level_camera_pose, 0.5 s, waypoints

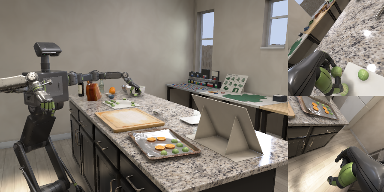R -554 364 1410, -1 100 0, 83 0 -55, 30, tips 15 15 125, 15 78 125, 7 44 74, -9 41 66, -21 39 60. L -79 438 2383, 1 100 -1, -100 1 7, 18, tips 17 -23 107, 17 -68 109, 6 -44 67, -10 -41 59, -21 -41 53. Base. Camera 534, 0 18 98, 100 0 0
R361591602499600500583500445030t500500500i500500500m500500500r500500500l500500500 L480610846501600499400501507018t500500500i500500500m500500500r500500500l500500500 B500500500

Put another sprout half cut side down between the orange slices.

Rm500500499l500500499 L480609845501600499400501507014t500498498i501505498l500500501
